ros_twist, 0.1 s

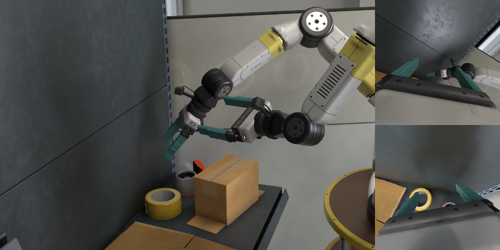R 786 29 185, 60 19 -78, 41 -91 9, 110. L 555 208 373, 93 -36 -7, -31 -87 40, 110. Camera 141 1393 813, 36 -86 -35, -93 -37 -5

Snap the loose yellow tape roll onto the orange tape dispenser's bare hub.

right_twist: {linear: {x: -0.009, y: 0.074, z: -0.136}, angular: {x: 0.00, y: 0.33, z: -0.07}}
right_gripper: {position: 0.110}
left_twist: {linear: {x: 0.000, y: 0.000, z: 0.000}, angular: {x: 0.00, y: 0.00, z: 0.00}}
left_gripper: {position: 0.110}
